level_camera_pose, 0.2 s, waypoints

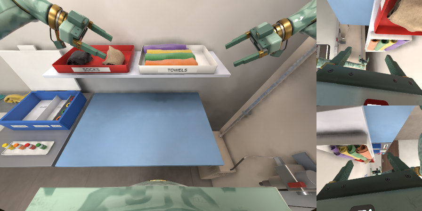R 309 197 445, -79 60 13, 0 22 -98, 100. L -201 163 436, 79 60 13, 0 -21 98, 100. Base. Head 0 50. Camera 1473, 0 77 64, 100 0 0
R577549361421560513500522402100 L450541359579560513500479598100 B500500500 E500500

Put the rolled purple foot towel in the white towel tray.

R577550362421560513500521402100 L450541360579560513500479598100 B461500500
